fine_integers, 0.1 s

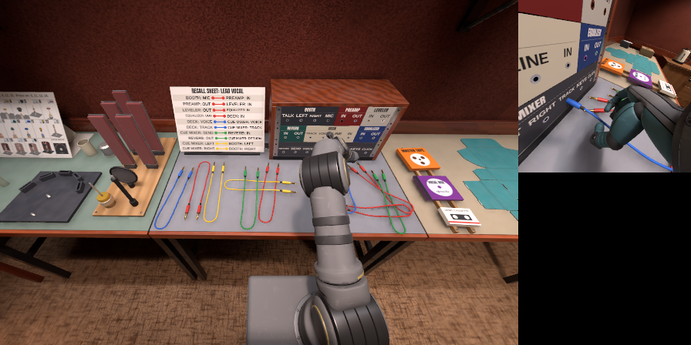R 632 -206 87, 47 0 -88, -1 -100 0, 14, tips 14 21 90, 14 58 91, 5 37 65. Base. Head 0 49. Camera 18 158 710, 66 0 -75, 0 -100 0
63158,-20561,8727,30449,-83,7649,1361,1397,2136,9028,1439,5774,9128,500,3740,6484,0,0,0,-14,8515

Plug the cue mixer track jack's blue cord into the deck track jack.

61234,-13992,8338,30901,585,6064,1400,1406,2132,9029,1434,5766,9127,500,3740,6284,16,-1,0,-11,8514
